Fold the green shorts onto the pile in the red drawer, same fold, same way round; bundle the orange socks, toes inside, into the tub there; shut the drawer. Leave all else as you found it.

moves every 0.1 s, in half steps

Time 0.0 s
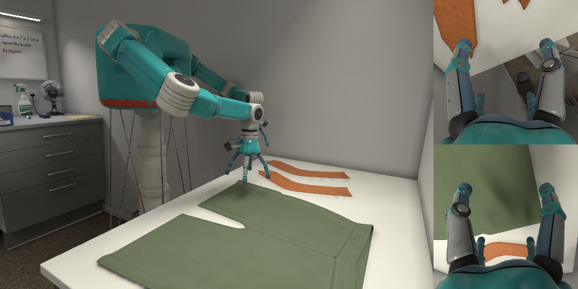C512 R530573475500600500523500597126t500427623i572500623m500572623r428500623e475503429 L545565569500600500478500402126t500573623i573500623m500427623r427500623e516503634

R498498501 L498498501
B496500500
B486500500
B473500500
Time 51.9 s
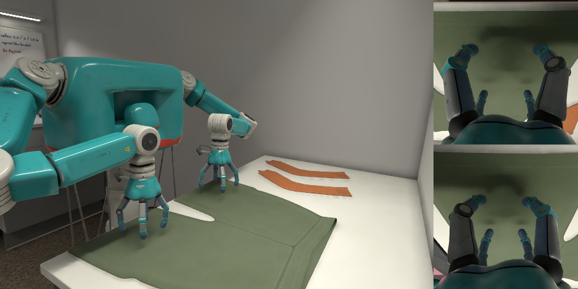C512 R459581400500600500598500521066t500456626i536500626m500536626r464500626e408536349 L506581473500600499479501598111t500562623i562500623m500438623r438500623e531538540

R518474500t500490497i515500497m500515497r485500497e528472492 L512476492t500499500i499500500m500500501r501500500e519468492
R511484501t500481498i529500499m500529499r471500499e517480496 L507484496i502500500m500497500e512478495
Rt500490499i517500498m500517498r483500498 Li507500499
Rt500493500 Lr496500499
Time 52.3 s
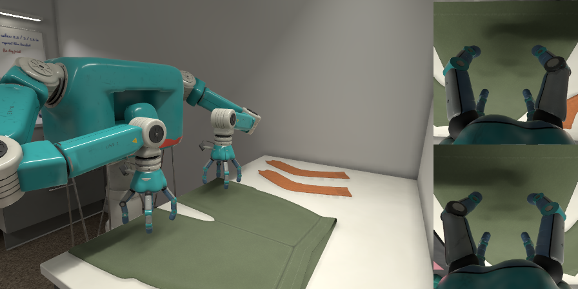C512 R462578400500600500598500521101t500442623i556500624m500556624r444500624e412532348 L508578471500600499479501598107t500561623i560500624m500440624r440500624e534533538

Ri506500499
hold
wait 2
L498498501
hold
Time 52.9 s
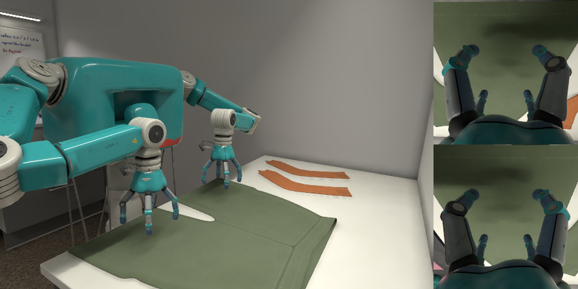C512 R462578400500600500598500521110t500438624i562500623m500562623r438500624e412532348 L508578472500600499479501598109t500561623i561500623m500438623r439500623e534534538

L498498501
hold
L498498501
hold
B500500494
B500500485
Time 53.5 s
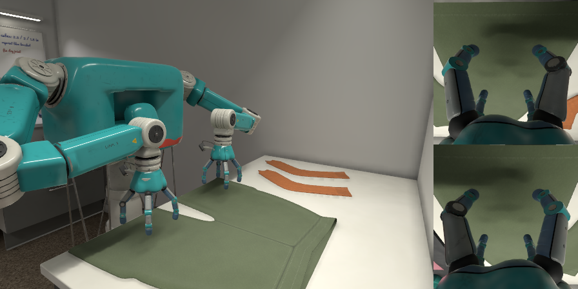C512 R462578400500600500598500521110t500438624i562500623m500562623r438500624e411532348 L508578471500600499479501598109t500561623i561500623m500438623r439500623e534534538

B500500472
B500499462
R497498500 L499498498 B500498453
B500497444
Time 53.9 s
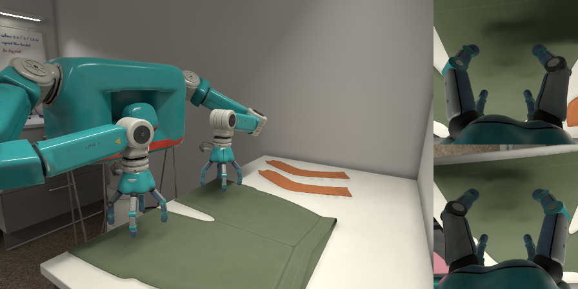C512 R454578397500600500599500511110t500438624i562500623m500562623r438500624e399532350 L507578463500600499489501599109t500561623i561500623m500438623r439500623e541534527

B500495436
B500493431
R499498498 L499498498 B500491427
B501489424
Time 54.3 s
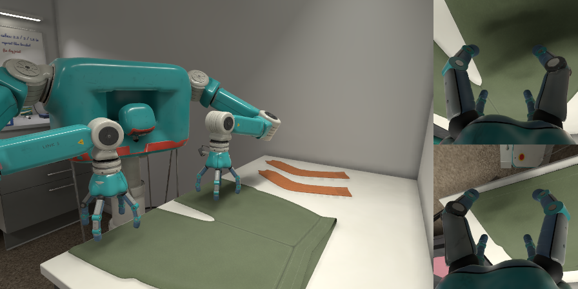C512 R438578393500600500600500490110t500438624i562500623m500562623r438500624e374532358 L504578447500600499510501600109t500561623i561500623m500438623r439500623e549534502

B501487423
B501484425
B501482425
B503479428
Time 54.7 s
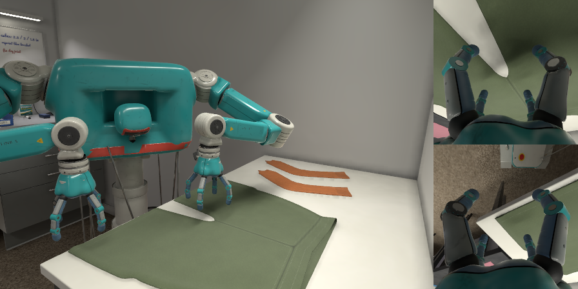C512 R420578392500600500595500468110t500438624i562500623m500562623r438500624e350532373 L496578430500600499532501595109t500561623i561500623m500438623r439500623e553534473

B504477433
B504476444
B503474458
B502472465
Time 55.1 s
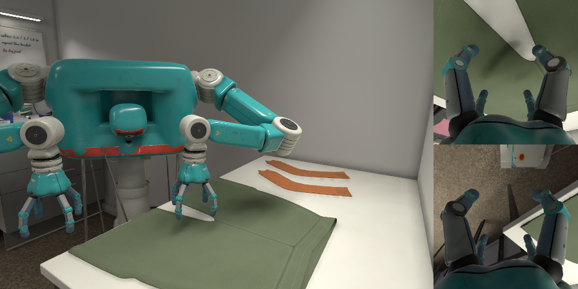C512 R405578393500600500587500451110t500438624i562500623m500562623r438500624e333532388 L487578416500600499549501587109t500561623i561500623m500438623r439500623e552534448

B502471469
B502470475
R500498500 B501469488
hold
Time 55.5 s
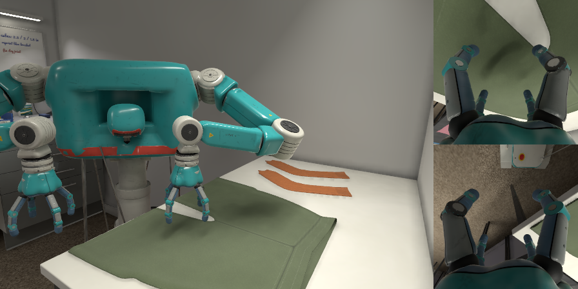C512 R400578394500600500583500445110t500438624i562500623m500562623r438500624e328532394 L484578411499600500555501583109t500561623i561500623m500438623r439500623e550534439

L500496506
L500496503
R502498499
hold
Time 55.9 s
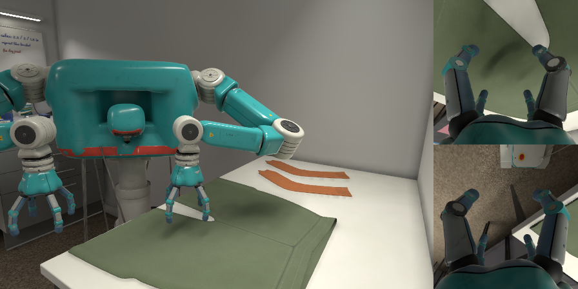C512 R401578394500600500583500445110t500438624i562500623m500562623r438500624e328532393 L484578411499600499555501583109t500561623i561500623m500438623r439500623e550534439

hold
hold
hold
hold
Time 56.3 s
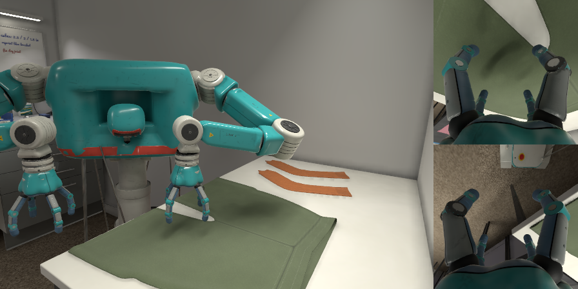C512 R400578394500600500583500445110t500438624i562500623m500562623r438500624e328532394 L484578411499600499555501583109t500561623i561500623m500438623r439500623e550534438

hold
R501498502500502500500t500509500i492500500m500492500r507500500 L503498495500502500500t500491500i492500500m500508500r508500500 B500500500
R503498500500504500500t500512500i488500500m500488500r511500500 L507498486500504500500t500487500i489500500m500511500r512500500
R506498500500508500500i488500500r511500500 L510496475500508500500i489500500m500511500r512500500
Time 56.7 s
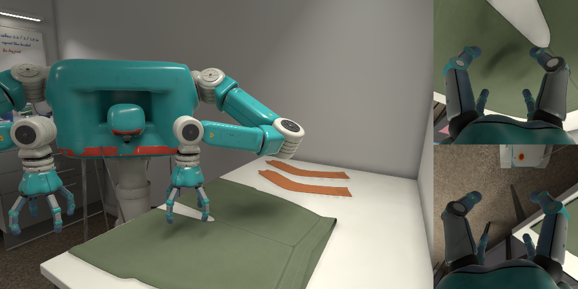C512 R401578394500600500582500443097t500445624i556500623m500556623r444500624e328532394 L484578409499600499557501582097t500554624i556500623m500444623r444500623e550533438

R510496502500510500500t500506500i488500500m500489500r511500500 L518498466499510498500i489500500m500511500r512500500
R511496501500514500500t500504500i488500500m500488500r511500500 L526498454499514498500t500497500i489500500m500511500r512500500
R514498501500516500500t500504500i488500500m500488500r511500500 L528498444500518500500t500497500i488500500m500512500r512500500
R517498501500518500500t500506500i495500500m500494500r510500500e516496491 L532498439500518500500t500495500i490500500m500510500r505500500
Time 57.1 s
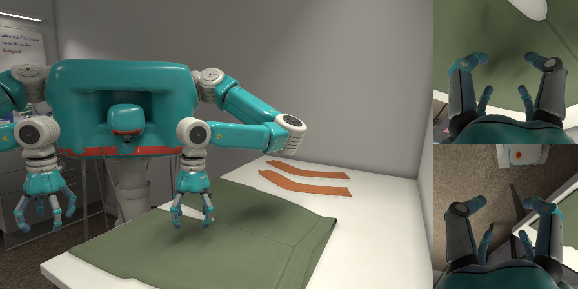C512 R403578394500600500576500435077t500452624i542500623m500543623r456500624e331534393 L489578399500600500565501576077t500548623i543500623m500457623r458500623e551529436

R520498499500520500500t500507500i495500500m500495500r505500500e518484484 L533498437500520500500t500493500i495500500m500505500r505500500
R520498496500520500500t500509500m500496500r504500500e520490486 L536496438499520498500t500491500i497500500m500504500
R520498496500520500500t500503499i493500499m500493499r507500499 L536498440499520498500t500494499i489500498m500511498r512500498
R520496496499520498500t500512497i479500494m500479494r521500494 L536498443499522498500t500497500i499500500m500501500r502500500
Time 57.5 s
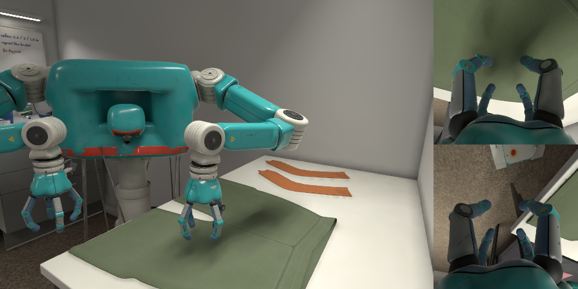C512 R408578393500600500566501425063t500461623i537500623m500537623r463500623e335532391 L497578385500600500575500566061t500539623i536500623m500464623r464500623e551525433

R523496496499520498500t500505499i495500499m500494499r506500499 L535496446500522500500t500492499i490500498m500510498r510500498
R525498495500520500500t500501500i505500501m500504501r495500501 L535498449500520500500t500499500i504500500m500496500r496500500
R525498492500520500500i511500503 L536498450499520498500
R523498490500520500500e522494492 L538498452499520498500m500494501r494500501
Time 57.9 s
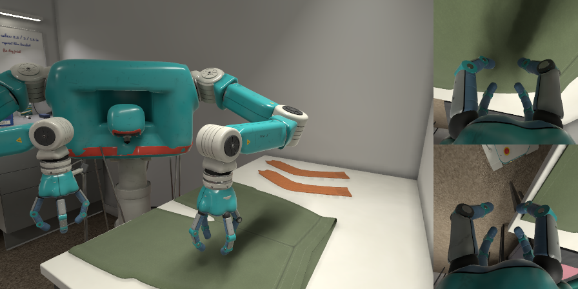C512 R413578391500600500553500416056t500464623i534500623m500533623r466500623e341534390 L505578374500600500585500553056t500536623i534500622m500466622r466500622e550522430

R523498490500520500500e522482486 L538498455499520498500i503500501
R523498490500520500500m500502500e524486488 L540498458499522498500
R525498489500520500500 L540498461500522500500
R525498489500520500500 L538496462500520500500
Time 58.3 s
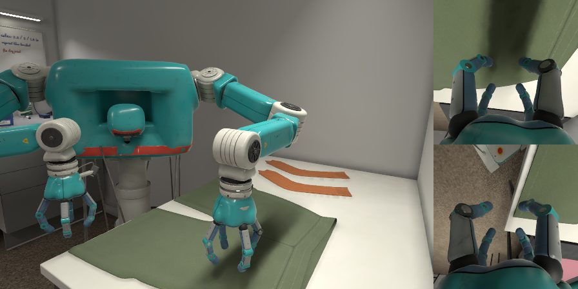C512 R418578389500600500540501408060t500463623i537500623m500536623r463500623e346532387 L513578364500600500592500539060t500537623i537500623m500463623r463500623e548520427

R525498489499520498500 L541496465499520498500
R525498489499520498500 L542498466499520498500
R525498486500520500500 L542498469499520498500
R525504486500514500500 L540506473499514498500
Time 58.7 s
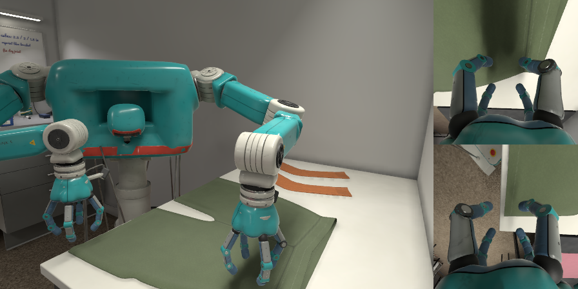C512 R424578386500600500525500403060t500463623i537500623m500537623r463500623e351533387 L522578356500600500597500525060t500537623i537500623m500463623r463500623e545518424

R524510485500510500500 L537512476500508500500
R521520487 L530520482
R516524491 L524522488
R512520495 L516518491
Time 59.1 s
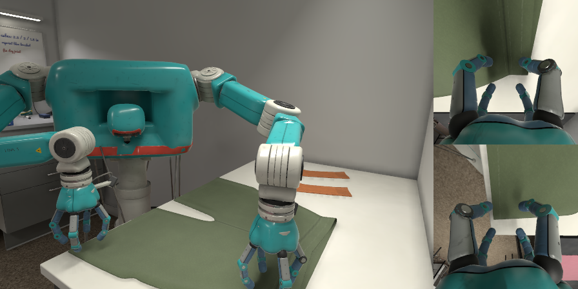C512 R428582383500600501521501402060t500463623i537500623m500537623r463500623e356534388 L529582351500600500598500521060t500537623i537500623m500463623r463500623e542519422

R507512496 L510510497
L504504499
hold
L498496501
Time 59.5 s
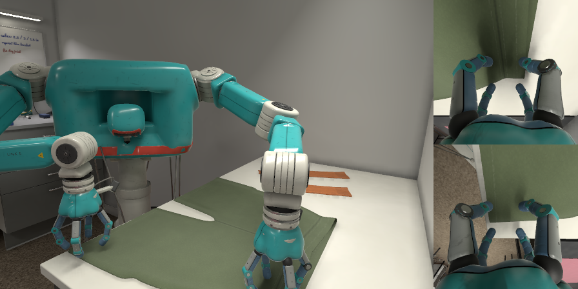C512 R429584382500600501521501402060t500463623i537500623m500537623r463500623e357535388 L531584350500600500598500521060t500537623i537500623m500463623r463500623e541519421

hold
hold
hold
R500498503
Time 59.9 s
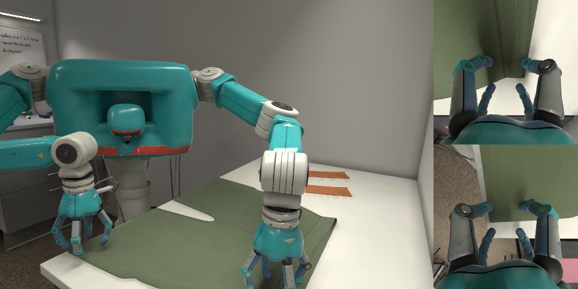C512 R429584382500600500521501402060t500463623i537500623m500537623r463500623e357535388 L530584350500600500598500521060t500537623i537500623m500463623r463500623e541519421

R501498502
hold
hold
hold
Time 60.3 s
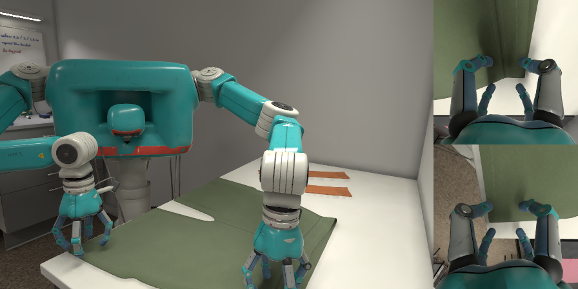C512 R430584382500600501521501402060t500463623i537500623m500537623r463500623e357535388 L530584350500600500598500521060t500537623i537500623m500463623r463500623e541519421

R500500503 L501500502
R498504501 L504504499
R497508500497500500500 L505508496
R497510500 L505510496
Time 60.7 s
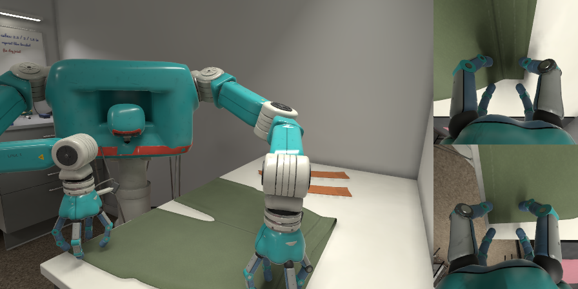C512 R429586382500600500521500402060t500463623i537500623m500537623r463500623e357535388 L531585350500600500598500521060t500537623i537500623m500463623r463500623e540520421

R497510500 L504510499499500498500
R500506500 L503506500
R500502500 L502502499
hold
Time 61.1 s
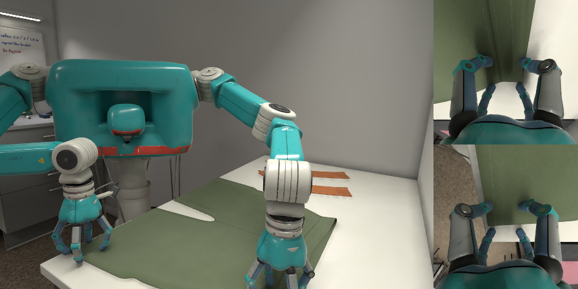C512 R429587382500600499521499402060t500463623i537500623m500537623r463500623e357536389 L532587349500600500598500521060t500537623i537500623m500463623r463500623e539521420

hold
hold
R500498503 L500498503
R500500503 L500502503
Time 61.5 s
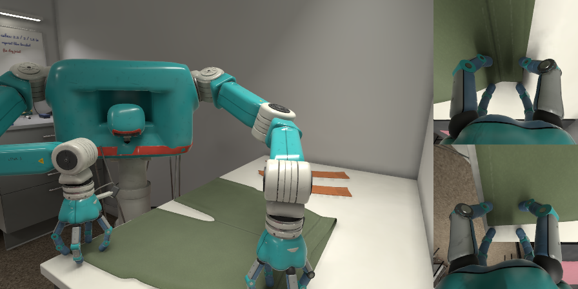C512 R429588382500600499521499402060t500463623i537500623m500537623r463500623e357536389 L532587349500600500598500521060t500537623i537500623m500463623r463500623e538521420

R498504501 L500504503i499500499
R498504501 L500506503
R498506501t500500501
hold
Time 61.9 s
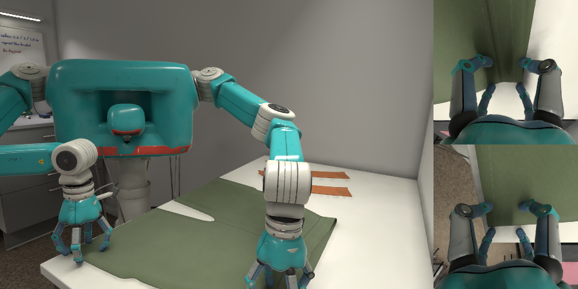C512 R429588382500600499521499402060t500463623i537500623m500537623r463500623e356536389 L532588349501600500598500521060t500537623i537500622m500463623r463500623e538521420

R498504501
Li499500501
Rt500504499i494500499m500494499r506500499 Lt500496500i494500500m500507499r506500499
Rt500513497i482500495m500481495r519500495 L501506502t500485496i479500494m500522493r522500493
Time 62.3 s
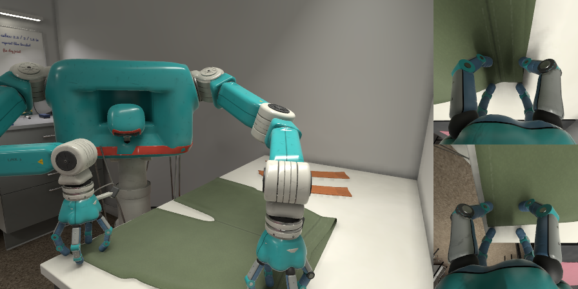C512 R429588382500600500521500402059t500464623i536500623m500536623r464500623e356536389 L532588349501600500598499521059t500536623i537500623m500464623r464500623e538521420

R500504500t500521493i471500489m500471489r530500488 Lt500475491i466500486m500535485r534500485
R500502500t500519493i473500489m500474489r526500489 L500504500t500476491i467500486m500531486r531500486
Rt500512497i485500495m500486495r515500495 Lt500486495i482500493m500516493r517500493
R500500503t500503502i499500503m500499503r501500503 L498498501t500498502i499500503m500500504r500500504
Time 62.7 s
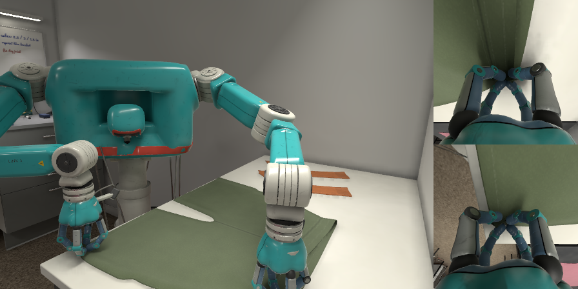C512 R429589382500600500521500402011t500484616i509500613m500509613r491500614e357537389 L532589349501600500598499521008t500514616i509500614m500493613r492500613e538521420

R500502503t500498504i506500506m500506506r494500506 L500500503t500502504i504500505m500496506r496500506
R500504500t500497503i506500505m500507505r494500505 L501502502t500503504i506500505m500494506r494500506
R500504500t500497503i505500504m500505504r495500504 L501504502i506500504m500494504r495500504
Rt500496503i504500503m500504503r496500503 Lt500503503i505500504m500495503r496500503
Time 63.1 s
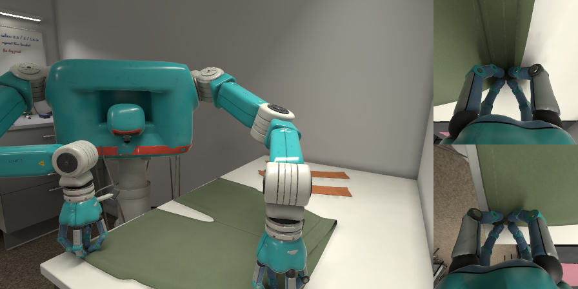C512 R429589382500600499521499402016t500485619i514500619m500515619r486500620e357537389 L532589349501600500598500521013t500515619i513500619m500489619r487500619e538521420

Ri505500503m500504503r496500502 Lt500504503i505500503m500495503r496500502
Rt500496503 Lm500495503r496500502
R500504500t500495503i505500503m500505502r496500502 Lt500505503i505500503m500494503r496500502
Rt500491503i509500503m500509502r492500502 Lt500508503i509500503m500490503r492500502
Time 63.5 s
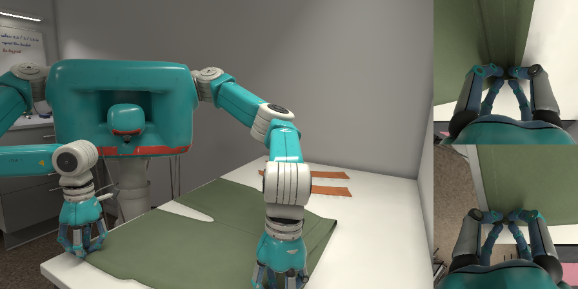C512 R429589382500600499521499402017t500484620i515500620m500515621r483500621e357537389 L532588349501600499598500521015t500515620i515500620m500487620r484500621e538521420

R500504500t500488503i513500503m500512503r489500502 Lt500512503i513500503m500486503r488500502
Rt500487503i514500503m500512502r489500501 L500506503t500513503i514500503m500485503r488500502
R498504501t500487503i515500503m500511502r490500501 Lt500514503i514500503m500485503
Rt500487503i514500503m500510502r492500501 L503506503t500513502i514500503m500486502
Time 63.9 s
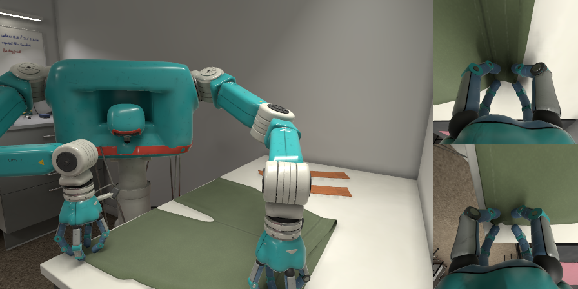C512 R429588382500600499521499402034t500478621i522500621m500525622r473500623e357537389 L532588349501600499598500521033t500522621i522500621m500476622r473500623e538521420

Rt500488503i514500503m500509502r494500501 Lt500513502i514500503m500489502r498500500
R500504503t500488503i513500502m500502500 Lt500511502i513500503m500491501
Rt500498501i500500501m500494498r504500499 L502506506t500499500i500500501m500503499r506500498
R498504504t500508498i486500496m500482494r517500495 Lt500485496i485500495m500518494r519500493
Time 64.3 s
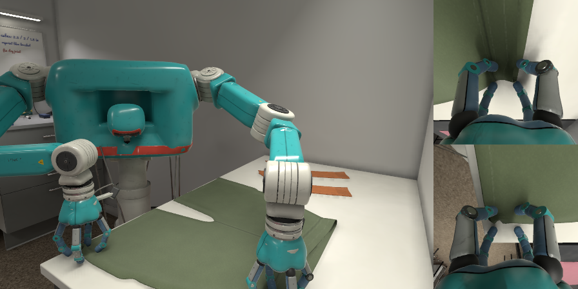C512 R429588381500600499521499402044t500473622i528500622m500530623r469500623e357536389 L532588349500600499598500521050t500532623i526500622m500469623r472500623e538521420

Rt500518493i473500488m500471487r529500487 Lt500475490i472500486m500532485r531500484
Rt500523489i467500481m500468482r533500481 Lt500473486i467500480m500536479r533500479
Rt500519490i474500484m500476485r525500485 L500500500t500481490i476500485m500525485r523500485
Rt500508497i489500495m500489495r512500494 L498498501t500491497i488500495m500512495r512500495
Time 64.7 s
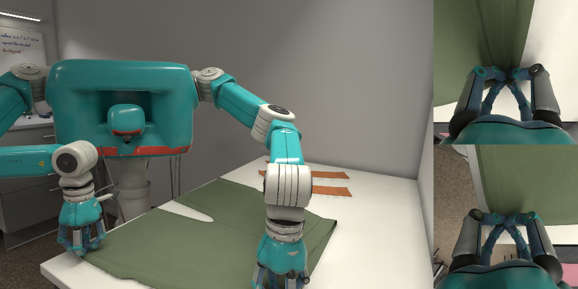C512 R429589382500600499521499402004t500489616i505500613m500507614r490500615e356537389 L532589349500600500598500521008t500513616i508500614m500491615r493500614e538521420

R500500500t500502502i498500502m500498502r505500500 L498500501t500497500i495500500m500505500r504500500
R500502500t500499503i503500504m500502504r501500502 L500502500t500500502i499500502m500500502r500500502
R498504501t500498502i505500504m500504503r499500502 L500504500t500501502i501500503m500498502r498500502
Rt500497503i505500504m500503503r498500503 L500506503t500501502i503500504m500496503r496500503
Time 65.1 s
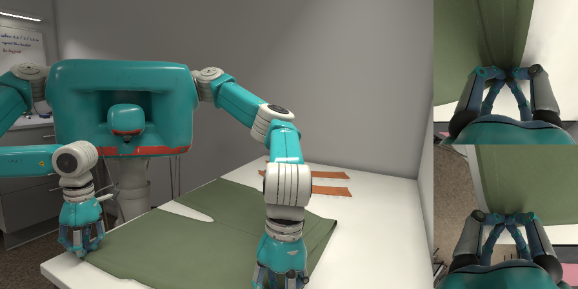C512 R429589382500600499521499402007t500489618i507500617m500510618r489500618e357537389 L532589349501600500598500521012t500515620i509500617m500489618r491500618e538521420

Rt500496503i505500503m500504502r497500502 L500506503t500502502i504500504m500496503r496500503
R500504500t500495503i505500503m500505503r496500502 Li505500503m500495503r496500502
Rt500494504r496500502 Lt500502502i505500503r497500502
Rt500492504i508500503m500507503r495500502 L501506502t500504502i508500504m500494503r495500502
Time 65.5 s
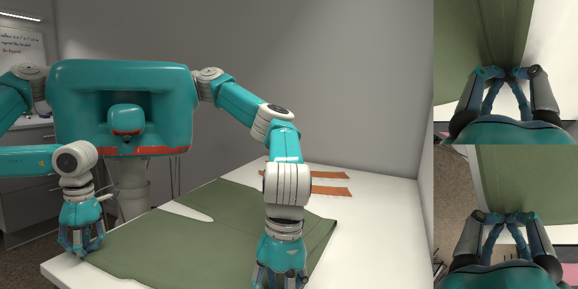C512 R429589382500600499521499402009t500489619i509500619m500511619r486500621e357537389 L532588349501600499598500521015t500515621i511500619m500486620r486500621e538521420

R500504500t500490504i511500504m500509504r493500502 Lt500506502i510500504m500493503r493500502
Rt500490504i512500504m500510503r493500502 L500506503i511500504m500493503r493500502
R500504503t500489504i512500504m500510503r493500502 L501506504t500506502i511500504m500492503r495500501
Rt500489504i512500504m500510503 Lt500506503i512500504m500492503
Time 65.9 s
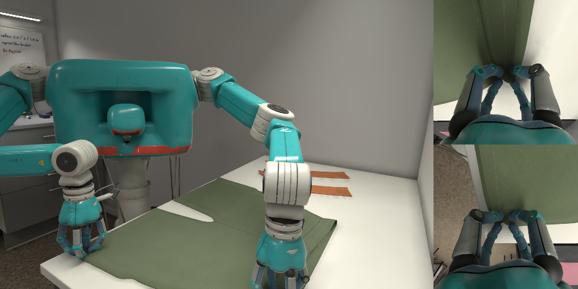C512 R429589382500600499521499402019t500485621i515500621m500517621r480500622e357537389 L532588349501600499598500521022t500519622i514500620m500483621r480500623e538521420

Rt500497502i502500501m500500501r502500500 Lt500500501i502500502m500500501r504500499
R498504501t500504499i493500497m500491497r510500496 L501506504t500494498i493500498m500509497r513500495
Rt500510496i484500493m500482492r519500491 Lt500488494i484500492m500518491r521500489
Rt500513494i479500489m500478488r522500488 Lt500488494i483500492m500518491r519500490
